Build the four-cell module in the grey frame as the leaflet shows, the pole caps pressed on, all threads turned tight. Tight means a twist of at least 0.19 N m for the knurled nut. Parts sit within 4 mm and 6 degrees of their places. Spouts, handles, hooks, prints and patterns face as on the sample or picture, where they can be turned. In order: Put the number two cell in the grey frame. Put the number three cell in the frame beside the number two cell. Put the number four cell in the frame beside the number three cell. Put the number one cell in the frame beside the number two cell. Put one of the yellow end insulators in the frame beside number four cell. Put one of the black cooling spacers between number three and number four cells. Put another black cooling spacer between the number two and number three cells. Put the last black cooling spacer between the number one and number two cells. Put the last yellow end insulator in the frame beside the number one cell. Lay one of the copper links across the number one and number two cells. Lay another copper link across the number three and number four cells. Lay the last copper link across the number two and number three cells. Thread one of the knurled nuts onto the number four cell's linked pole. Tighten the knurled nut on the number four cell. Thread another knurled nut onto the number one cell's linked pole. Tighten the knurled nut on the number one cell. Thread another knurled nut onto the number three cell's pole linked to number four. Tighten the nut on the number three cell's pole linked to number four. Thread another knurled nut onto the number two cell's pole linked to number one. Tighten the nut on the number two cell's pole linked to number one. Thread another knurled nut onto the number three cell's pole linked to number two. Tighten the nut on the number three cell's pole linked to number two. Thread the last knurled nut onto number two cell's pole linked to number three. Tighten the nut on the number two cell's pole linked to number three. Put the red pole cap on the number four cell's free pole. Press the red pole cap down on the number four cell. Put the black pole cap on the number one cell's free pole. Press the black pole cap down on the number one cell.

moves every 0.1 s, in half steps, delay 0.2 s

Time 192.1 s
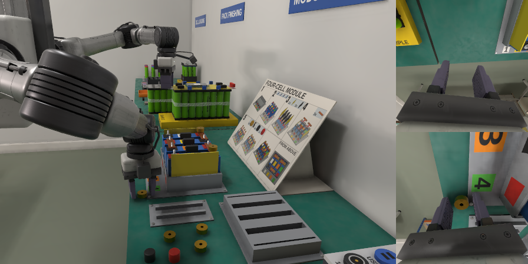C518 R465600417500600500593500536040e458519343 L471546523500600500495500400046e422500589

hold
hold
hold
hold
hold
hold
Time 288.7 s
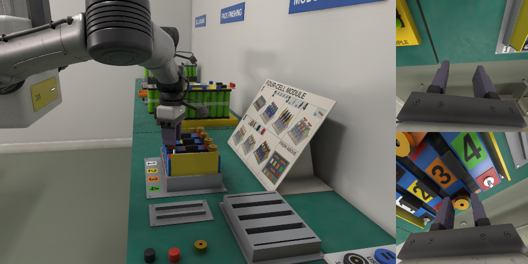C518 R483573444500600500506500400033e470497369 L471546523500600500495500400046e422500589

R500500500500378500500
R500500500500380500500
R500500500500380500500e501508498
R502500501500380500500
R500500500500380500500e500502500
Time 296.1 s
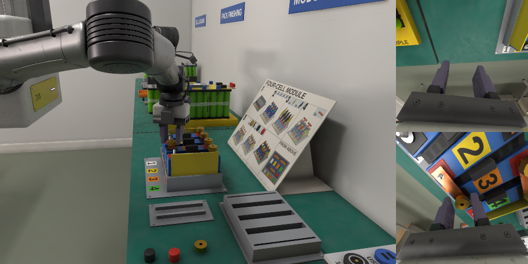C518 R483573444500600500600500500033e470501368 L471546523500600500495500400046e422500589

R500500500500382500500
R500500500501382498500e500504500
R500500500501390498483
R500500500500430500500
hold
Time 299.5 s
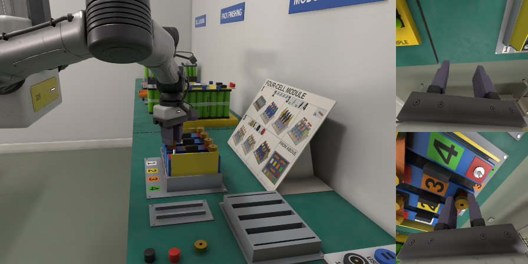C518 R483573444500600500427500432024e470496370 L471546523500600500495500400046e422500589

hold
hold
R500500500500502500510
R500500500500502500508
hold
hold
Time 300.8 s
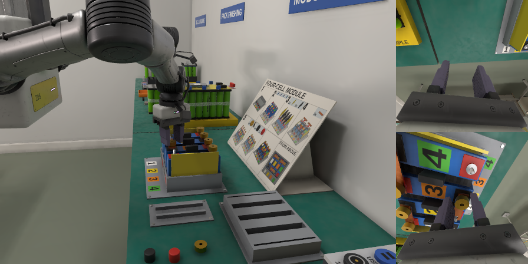C518 R483572444500600500420500440033e469495369 L471546523500600500495500400046e422500589

R509462472500474500500e483480472
R516482450500456500500
R519504431500440500500
R524522413499426502500
R527528403498414499500e468530429
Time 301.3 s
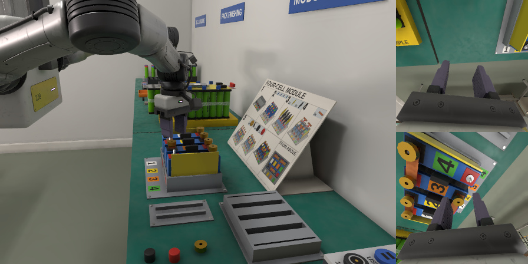C518 R486566431500600501449500414040e464493359 L471546523500600500495500400046e422500589

R530530400498410499500e462528427
R530532400500410500500e460530433
R530532400500410500500e458530437
R530530400500408500500e460528445
R530532400498408499500e459526449
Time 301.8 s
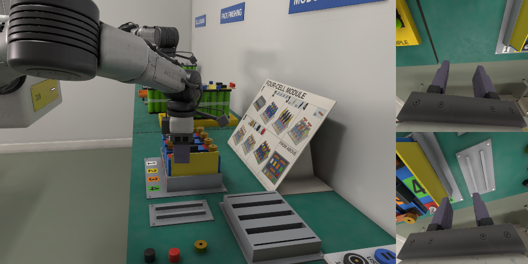C518 R493573407500600500521500402040e454502340 L471546523500600500495500400046e422500589

R530532400498410499500e460524455
R529530402500412500500e465524463
R526530405500414500500e467524466
R525534414498422499500e477520477
R521536428498434499500
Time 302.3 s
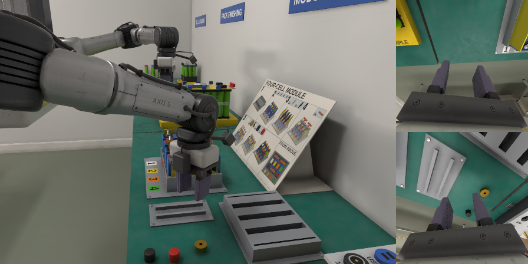C518 R501582380500600500586501449040e443509328 L471546523500600500495500400046e422500589

R516538450500452500500
R509540472500472500500
R505532489498488499500
R502522497498496499500
hold
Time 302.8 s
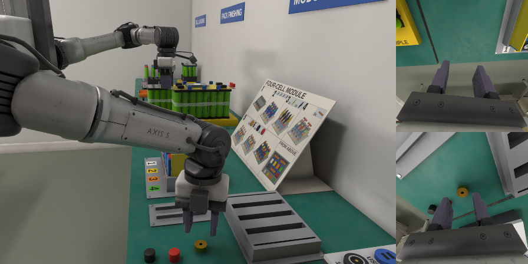C518 R504592368500600500599500485040e442513326 L471546523500600500495500400046e422500589

hold
hold
R498512499500498500500
R498524499500496500500
R498530499502496501500e501524498
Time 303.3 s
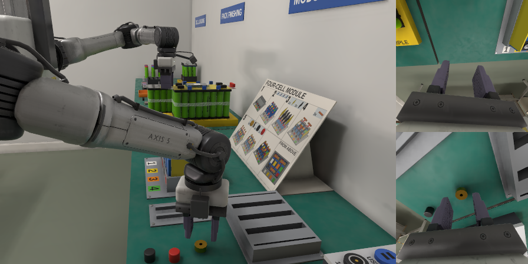C518 R504594368500600499599500486040e442514327 L471546523500600500495500400046e422500589

R500528500
R498522499500498500500
R500512500
hold
R500502500
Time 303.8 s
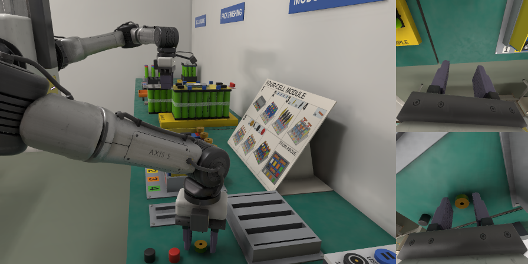C518 R504600368500600500599500488040e443518327 L471546523500600500495500400046e422499589

R500500500500500500476
hold
hold
hold
hold
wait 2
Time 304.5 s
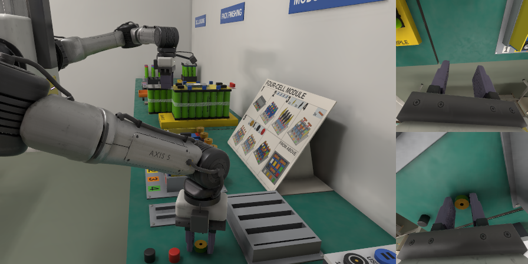C518 R504600367500600500599500488026e443518327 L471546523500600500495500400046e422499589

hold
R500482500
R498462503500496500500
R496438514500486500500
R493422529500474500500
R487422556500452500500e502468504
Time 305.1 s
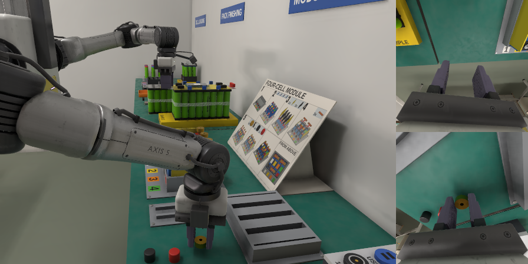C518 R504595368500600500600500491025e441516326 L471546523500600500495500400046e422499589

R479436580500430500500e516470515
R474452595500414500500e527476525
R471462603500408500500e534478532
R470468605500406500500e540478541
R472470606502406501500e545480548
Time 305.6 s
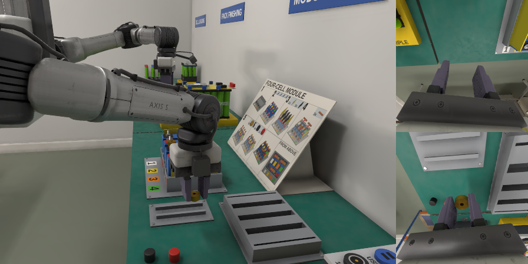C518 R499577387500600500588500548025e446509330 L471546523500600500495500400046e422500589

R472470606502406501500e546478554
R470468605500408500500
R471468603500408500500
R472470606500406500500
R472470606500406500500e545480577
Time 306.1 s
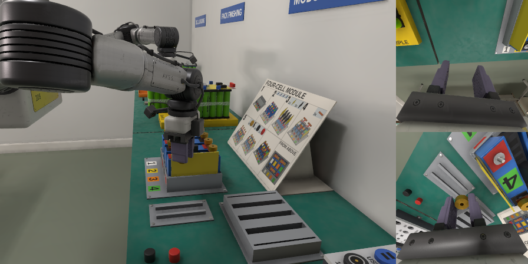C518 R491569415500600500519500598025e458503345 L471546523500600500495500400046e422500589

R471470603500408500500e541480580
R473472600500410500500e536480581
R474476595502414501500e531488580
R477488583502424501500e527498572
R478504570500438500500e523508560
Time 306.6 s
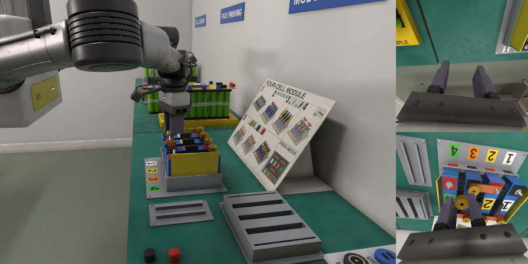C518 R484561443500600499438501578025e469498367 L471546523500600500495500400046e422500589

R484524550500456500500e517514547
R492538531500472500500e512520532
R496534514500486500500e508518517
R499522504
R500510500
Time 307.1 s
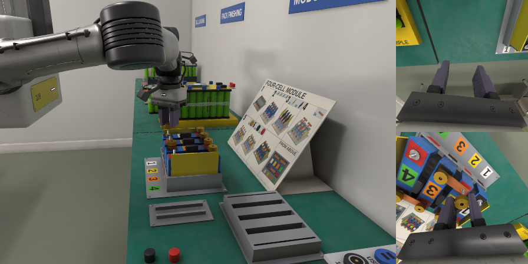C518 R480566458500600500410500544025e474502378 L471546523500600500495500400046e422500589

hold
R500500500
hold
R500502500500498500500
R502506501501496498500
R504512501501494498500
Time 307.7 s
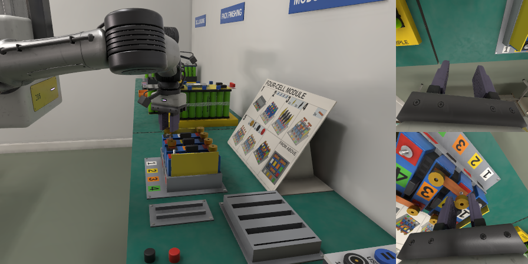C518 R479568458500600500410500543025e474503379 L471546523500600500495500400046e422500589

R503516499
R502516501
R500514500
R500512500
hold
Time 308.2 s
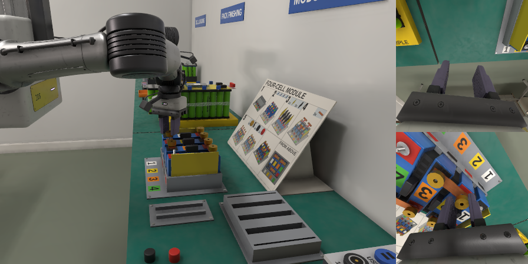C518 R480571458501600500408501540025e474505379 L471546523500600500495500400046e422500589

hold
R500502500500550500500
R500502500502600501500e499494504
R500502500502620501500
R500502500502620501500
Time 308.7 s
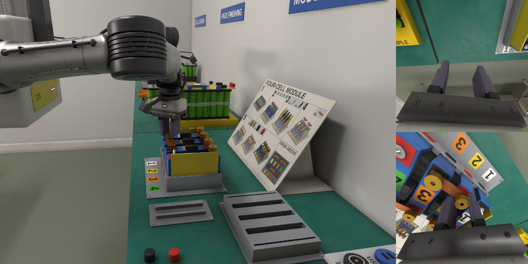C518 R480572458501600500421501561025e474505379 L471546523500600500495500400046e422500589

R500502500502620501500e499492502
R500502500502622501500
R499502502502622501500
R499502502502620501500e499494504
R499502502502620501500
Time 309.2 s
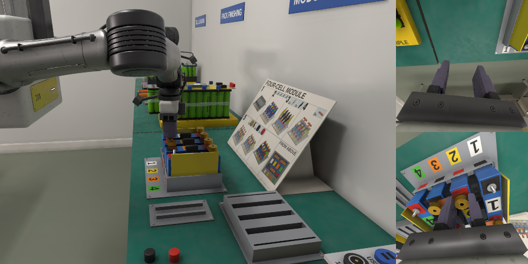C518 R480572458501600500521500598025e474504379 L471546523500600500495500400046e422500589

R499502502502622501500e499492504
R501502503502622501500
R501502503500620500500e500494507
R501502503500622500500
R501502503502620501500e498490506
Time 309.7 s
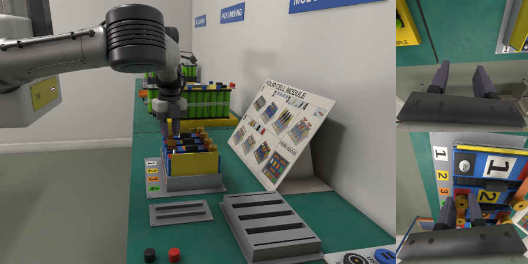C518 R480572458501600500599499513025e474501380 L471546523500600500495500400046e422500589

R502502504503620499500
R502502504500620500500
R502502504500622500500e500490507
R503502502503622499500
R503502502503620499500e498488506
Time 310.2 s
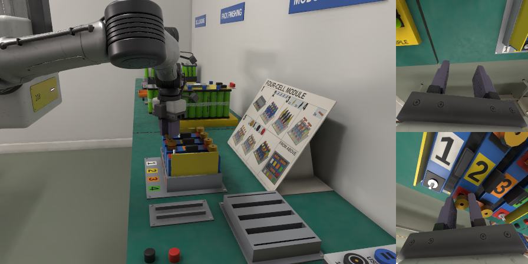C518 R480572458500600500564500423025e474499381 L471546523500600500495500400046e422500589

R503502502500620500500
R503502502500622500500e498488506
R503502502501622498500
R504502501501620498500e497486508
R504502501500612500510
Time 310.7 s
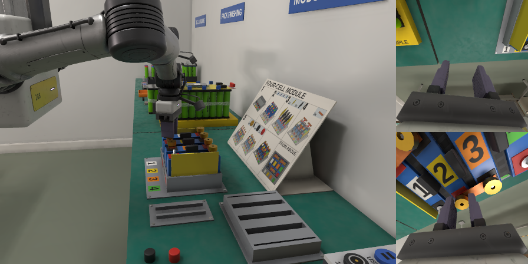C518 R480572458500600500458500409025e473495383 L471546523500600500495500400046e422500589

R503502499500572500508
R503502499501526498500
hold
hold
hold
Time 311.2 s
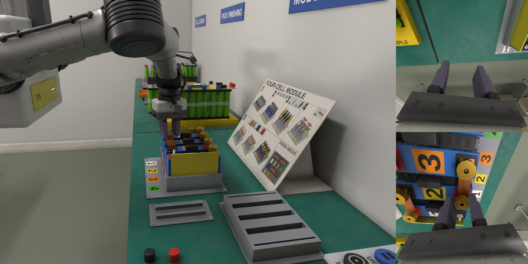C518 R480572458501600500411501454035e473494383 L471546523500600500495500400046e422500589

hold
hold
R500500500500450500500e500502500
R500500500500400500500
R500500500498382499500
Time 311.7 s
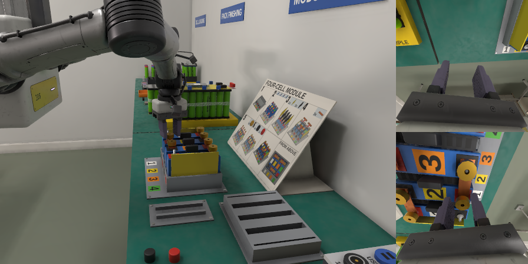C518 R480573458501600501419501441033e473494383 L471546523500600500495500400046e422500589

R500500500498380499500e503512499
R500500500500380500500
R500500500500380500500e502510494
R500500500498380499500
R500500500498380499500
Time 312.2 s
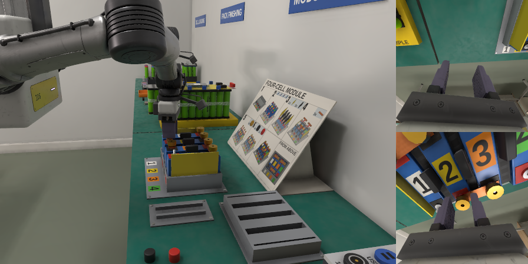C518 R480573458500600501517501401033e473498382 L471546523500600500495500400046e422500589

R500500500500380500500e501510498
R500500500500378500500
R500500500498380499500
R500500500498380499500e501508498
R500500500500378500500
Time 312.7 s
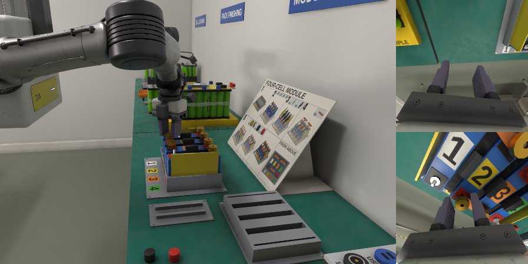C518 R480573458501600500596500472033e474501380 L471546523500600500495500400046e422500589

R500500500500378500500e501506498
R500500500498380499500
R500500500498380499500
R500500500500380500500e499504497
R500500500500380500500
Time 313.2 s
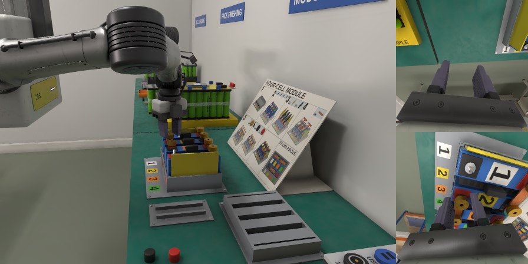C518 R480573458500600500558500582033e474503380 L471546523500600500495500400046e422500589

R500500500500380500500
R500500500500378500500e501508498
R500500500500380500500
R502500501501380498500e500502500
R500500500501380498500
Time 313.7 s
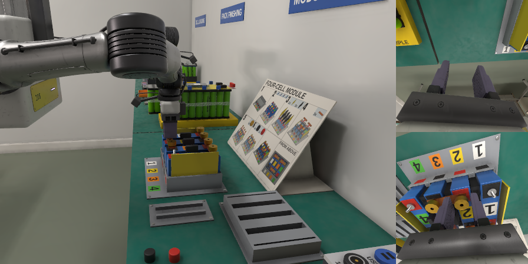C518 R480572458500600500462500592033e474505379 L471546523500600500495500400046e422500589

R500498500498386499483
R500500500498428499500
R500500500500474500500
hold
hold
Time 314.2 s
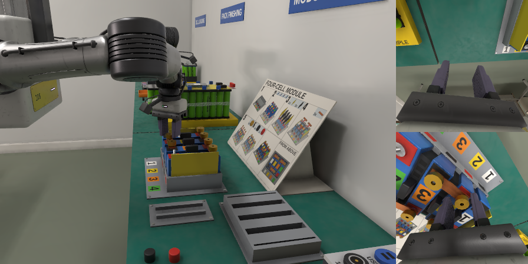C518 R480572458501600500408501540033e474506379 L471546523500600500495500400046e422500589

hold
hold
hold
R500500500500550500500e499492504
R500500500500600500500
R500500500500618500500e500494500
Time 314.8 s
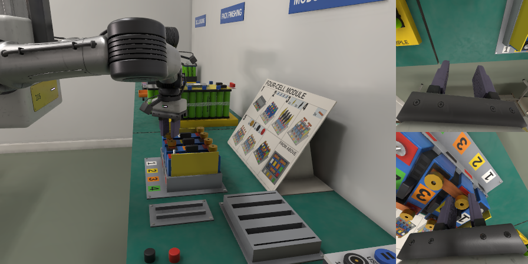C518 R480572458501600500415500552025e474506379 L471546523500600500495500400046e422500589

R500500500502620501500e499492502
R500500500502622501500
R500500500502622501500
R499500502502620501500e499492504
R499500502502620501500
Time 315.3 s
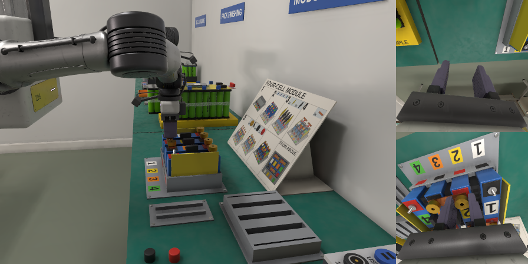C518 R480572458501600500510500599025e474504379 L471546523500600500495500400046e422500589

R499500502500620500500
R501500503500620500500e499490504
R501500503502620501500
R501500503503620499500e499492502
R501500503501620498500
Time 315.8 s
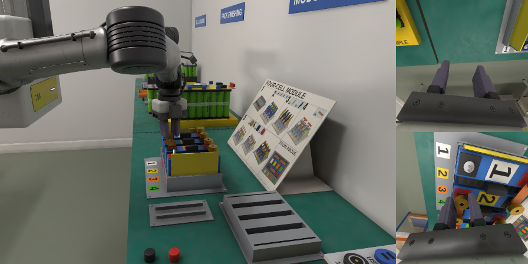C518 R480572458500600500594500534025e474502380 L471546523500600500495500400046e422500589

R501502503500622500500e499488509
R502502504502622501500
R502502504503620499500
R502502504503620499500e498488506
R503500502502620501500
